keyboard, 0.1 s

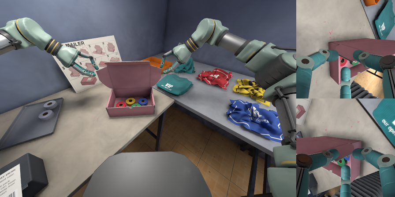R 94 247 519, -63 76 15, 65 62 -44, 28, tips 0 -22 147, 19 11 147, -19 11 147. L -290 244 485, 59 76 26, 56 -62 54, 29, tips 0 23 147, 19 -11 147, -20 -11 147. Base. Camera 1292, 0 67 74, 100 0 0

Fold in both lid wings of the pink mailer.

R> a8 f4 s1 L> d8 f4 w1
